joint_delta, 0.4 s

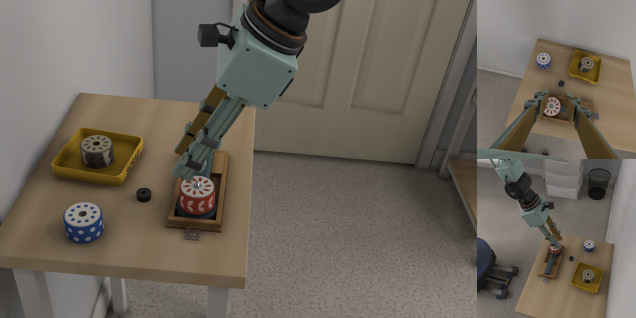R joints 3 48 116 -1 -10 -7, 865 -41 114, 44 -2 -90, 7 -100 6, 42. Torso joints 164. Camera 786 623 609, 0 -80 -60, -100 -5 7

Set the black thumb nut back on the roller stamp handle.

R506530328522775364500
